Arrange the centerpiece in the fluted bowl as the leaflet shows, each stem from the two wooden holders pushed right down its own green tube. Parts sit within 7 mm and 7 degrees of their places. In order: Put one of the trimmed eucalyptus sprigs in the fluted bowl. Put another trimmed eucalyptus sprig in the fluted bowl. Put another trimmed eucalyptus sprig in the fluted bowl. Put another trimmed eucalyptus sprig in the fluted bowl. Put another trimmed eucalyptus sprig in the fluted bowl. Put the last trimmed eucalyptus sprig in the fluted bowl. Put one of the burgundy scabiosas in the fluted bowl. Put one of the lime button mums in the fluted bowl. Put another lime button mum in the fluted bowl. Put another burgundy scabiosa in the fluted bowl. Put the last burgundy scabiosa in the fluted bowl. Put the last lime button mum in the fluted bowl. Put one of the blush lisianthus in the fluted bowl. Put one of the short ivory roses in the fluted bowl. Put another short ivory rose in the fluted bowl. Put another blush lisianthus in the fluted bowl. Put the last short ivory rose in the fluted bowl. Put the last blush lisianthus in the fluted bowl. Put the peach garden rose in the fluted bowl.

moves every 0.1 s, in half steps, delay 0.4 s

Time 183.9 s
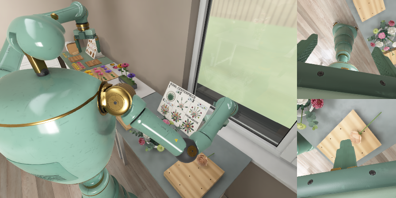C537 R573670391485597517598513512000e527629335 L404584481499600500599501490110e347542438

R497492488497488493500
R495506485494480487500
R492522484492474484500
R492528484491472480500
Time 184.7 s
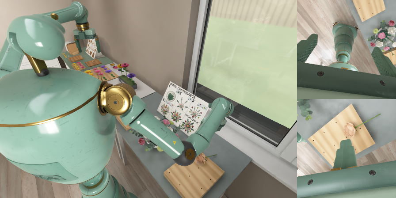C537 R572672387493599510596504527000e525630333 L404584481499600500599501490110e347542438

R494524487491470480511e467526491
R495522489491470480500
R495522489492470479523
R495522489492472479500
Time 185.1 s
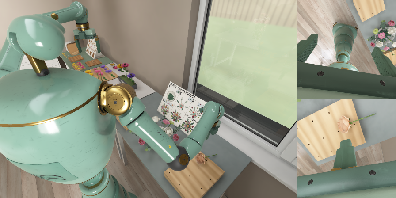C537 R571678385507600503588493548000e519636331 L404584481499600500599501490110e347542438

R495522489492472479521
R495522489492472479500
R496522491492470479520
R494522492492470479500
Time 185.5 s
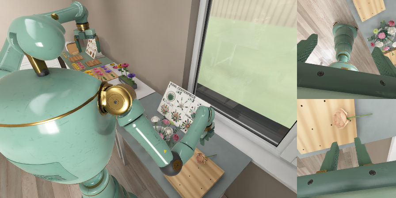C537 R570683382521598500573484567032e513640329 L404584481499600500599501490110e347542438

R494520492492472479521
R494520492492472479500
R495520494492470479505
R493520495492470479500
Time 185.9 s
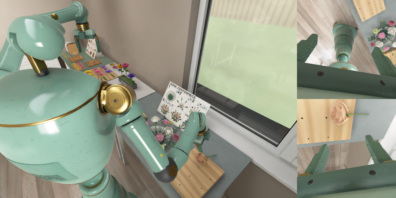C537 R569687381534594500556480580074e507641323 L404584481499600500599501490110e348542438

R493520495492472479500
R494520492492472479500
R494520492492472479500
R493520495494472478500
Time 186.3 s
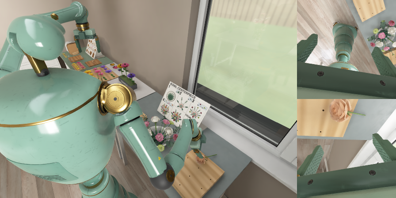C537 R568692379549587504531479593100e504639317 L404584481499600500599501490110e348542438

R491520495495472480500
R489522496493470481500
R489522496492470479500
R489522496494472478500
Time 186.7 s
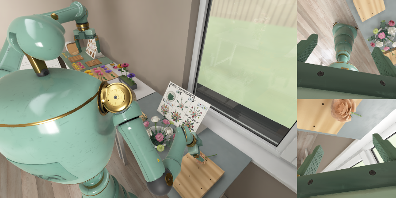C537 R566697378560579510507482598100e501636311 L404584481499600500599501490110e348542438

R487522495494472478500
R486522498492470479500
R485524501492472479500
R487526502493474481500
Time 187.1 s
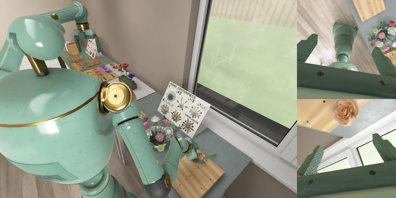C537 R564702377568570521482488598100e499634307 L404584481499600500599501490110e347542438

R490524507495478485500
R494514505498486492500
hold
hold
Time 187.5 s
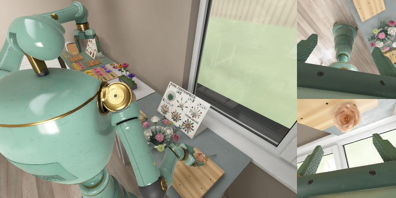C537 R561707377572561532461498592100e495634305 L404584481499600500599501490110e347542438

hold
R518520509500502500500
R534542519500504500490
R540550523
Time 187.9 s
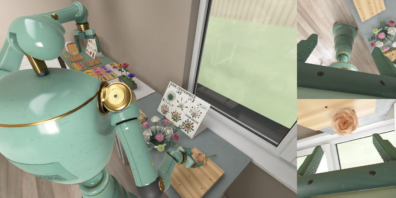C537 R560710378572558538453501588100e493636306 L404584481499600500599501490110e347542438

R538548519500502500500
R532542516
R526534512500502500500
R520528510
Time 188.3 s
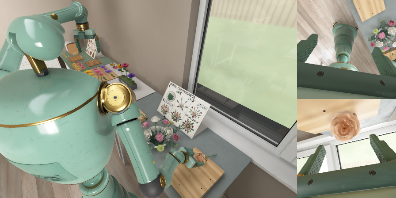C537 R564716381573558537454501589090e495639310 L404584481499600500599501490110e347542438

R518524509
R511514504
hold
R499500498
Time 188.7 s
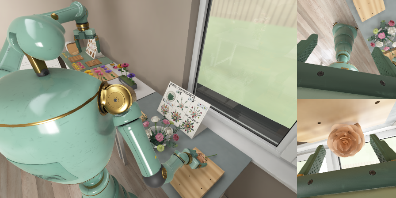C537 R571724384573558536455501589090e497645321 L404584481499600500599501490110e347542438

hold
R498500501500500500460
R500500500500500500460
R500498500500500500460
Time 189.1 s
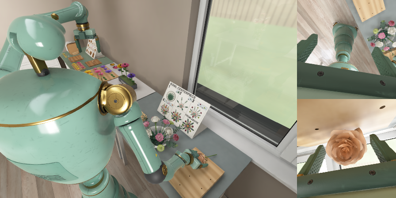C537 R573727385573558536455501590090e498647325 L404584481499600500599501490110e347542438

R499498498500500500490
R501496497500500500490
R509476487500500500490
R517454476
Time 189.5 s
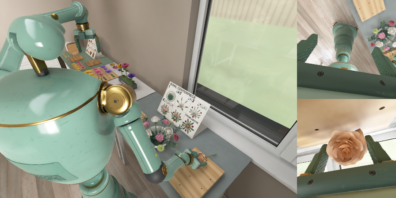C537 R573727385573558536455501589072e498647325 L404584481499600500599501490110e347542438

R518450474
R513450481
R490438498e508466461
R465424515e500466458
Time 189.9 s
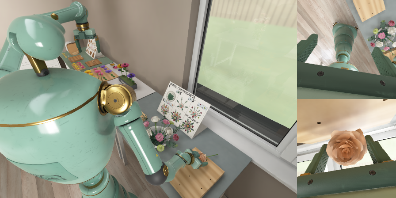C537 R574725384574558535456501590072e499646323 L404584481499600500599501490110e347542438

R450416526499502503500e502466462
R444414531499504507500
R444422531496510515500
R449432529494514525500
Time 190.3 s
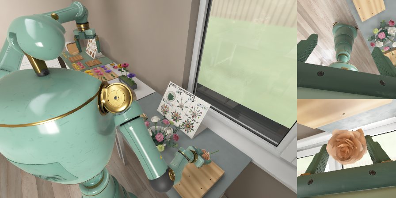C537 R574711381573558536456501590071e503637314 L404584481499600500599501490110e347542438

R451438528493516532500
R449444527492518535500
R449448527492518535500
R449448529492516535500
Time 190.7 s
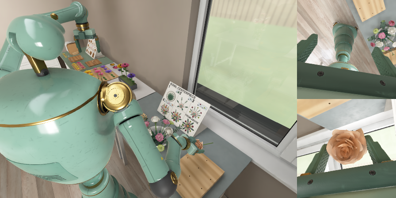C537 R564696386571563532459500591071e504631307 L404584481499600500599501490110e347542438

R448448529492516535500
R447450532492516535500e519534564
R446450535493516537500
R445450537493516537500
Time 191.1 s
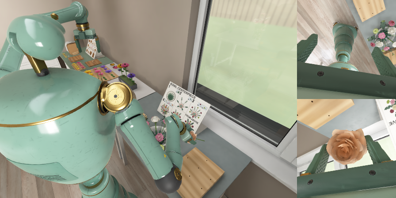C537 R552682393555581519473496596071e508631311 L404584481499600500599501490110e347542438

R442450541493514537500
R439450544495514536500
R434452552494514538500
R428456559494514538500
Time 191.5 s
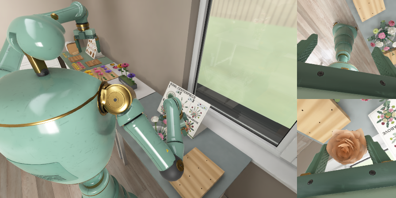C537 R540671399534594509486495599071e513637323 L404584481499600500599501490110e347542438

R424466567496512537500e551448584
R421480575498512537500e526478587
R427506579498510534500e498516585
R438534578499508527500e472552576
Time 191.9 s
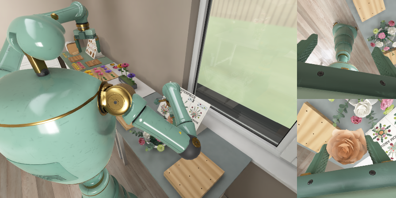C537 R526662410509600503496498600071e530626337 L404584481499600500599501490110e347542438

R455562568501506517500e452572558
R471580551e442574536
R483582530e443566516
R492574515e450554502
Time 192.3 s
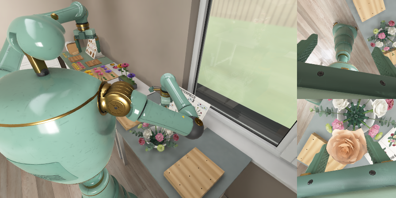C537 R511661425485599499504501600071e537620355 L404584481499600500599501490110e347542438

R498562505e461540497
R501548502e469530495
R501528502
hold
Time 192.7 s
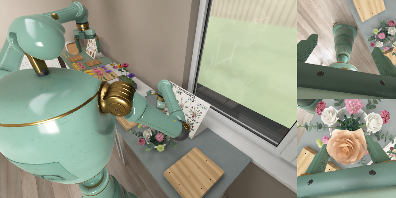C537 R505677434480598500505501600071e526634364 L404584481499600500599501490110e348542438

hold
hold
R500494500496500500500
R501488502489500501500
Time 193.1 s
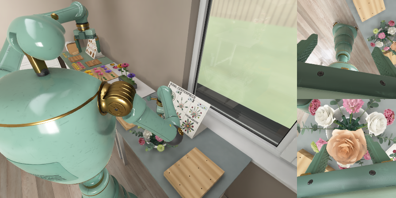C537 R505686435480598500506501600071e520641363 L404584481499600500599501490110e347542438

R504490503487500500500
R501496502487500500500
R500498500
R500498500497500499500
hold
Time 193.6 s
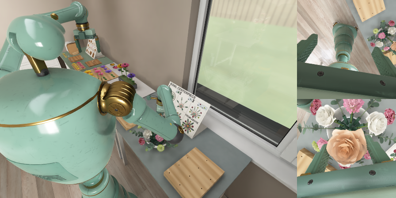C537 R505685435480598497506504600071e521639365 L404584481499600500599501490110e347542438

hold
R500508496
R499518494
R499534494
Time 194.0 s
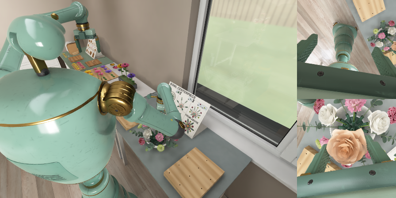C537 R506684435481598491506511599071e522637369 L404584481499600500599501490110e347542438

R501546497
R500550500e468528498
R500546500
R499528498
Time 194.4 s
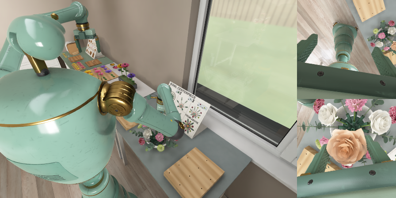C537 R505686435481598490506511599071e522638368 L404584481499600500599501490110e347542438

hold
R499500498
hold
R500500500
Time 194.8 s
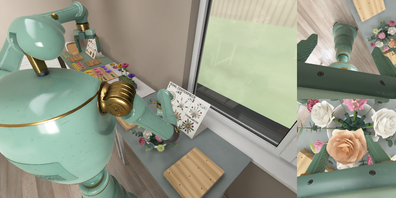C537 R506696434480598490506511599071e516643368 L404584481499600500599501490110e347542438

R500502500
R500506500500500500527
hold
hold
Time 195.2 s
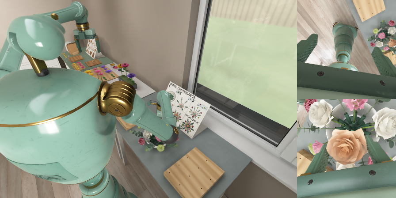C537 R506698434481598491506511599071e515644367 L404584481499600500599501490110e347542438

hold
R500494500
R500470500
R499442498
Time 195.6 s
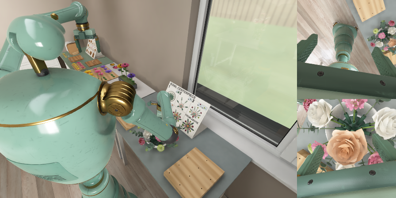C537 R506698434481598490506511599098e515644367 L404584481499600500599501490110e347542438

R499418498e540466505
R500404500e547454511
R500396500e555440514
R500394500e557430517
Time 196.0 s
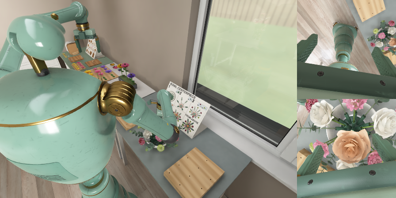C537 R506694434481598491506511599098e516643367 L404584481499600500599501490110e347542438

R499392498e553426519
R499400498e544430517
R501438497
R500478500
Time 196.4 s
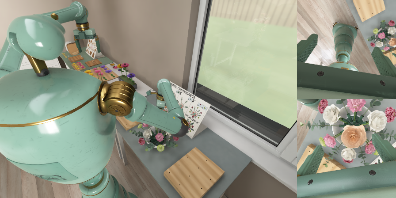C537 R506674434481598491506510599098e526634369 L404584481499600500599501490110e348542438

R500496500
hold
hold
hold
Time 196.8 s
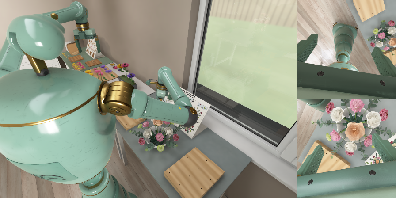C537 R506658434481598491506510599098e535620372 L404584481499600500599501490110e347542438

hold
hold
hold
hold
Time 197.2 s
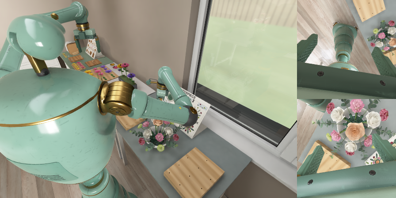C537 R506657434481598491506511599098e535620372 L404584481499600500599501490110e347542438

hold
hold
hold
hold
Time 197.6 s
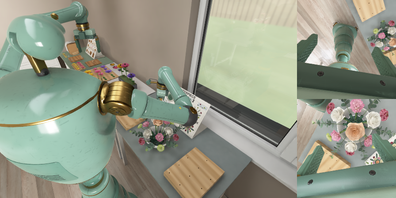C537 R506657434481598491506511599098e535620372 L404584481499600500599501490110e347542438

hold
hold
hold
hold
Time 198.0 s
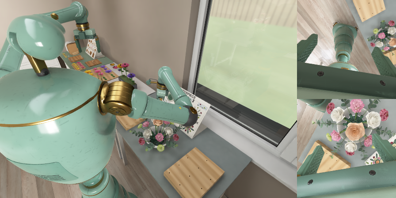C537 R506657435481598491506511599098e535620372 L404584481499600500599501490110e347542438

done
